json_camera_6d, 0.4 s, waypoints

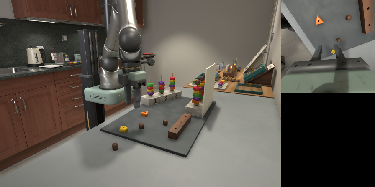R -30 35 658, 3 96 29, 64 21 -74, 42. Base. Camera 314, -2 -96 -28
{"arm": {"position": [-0.030, 0.035, 0.658], "rotation": [0.771, -0.207, 0.602, 0.636, 0.209, -0.743], "gripper": 0.042}, "base": [0.000, 0.000, 0.000]}

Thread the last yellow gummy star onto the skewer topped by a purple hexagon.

{"arm": {"position": [-0.062, 0.091, 0.616], "rotation": [0.641, -0.232, 0.731, 0.767, 0.169, -0.619], "gripper": 0.042}, "base": [0.000, 0.000, 0.000]}
